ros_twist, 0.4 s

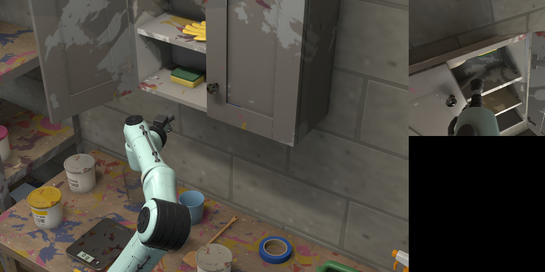R 777 59 1452, 97 25 0, -25 97 5, 40. Camera -450 -933 2448, 68 48 -56, 57 -82 -2

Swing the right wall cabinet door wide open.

twist: {linear: {x: 0.102, y: -0.162, z: 0.004}, angular: {x: 0.01, y: 0.00, z: -0.43}}
gripper: {position: 0.040}
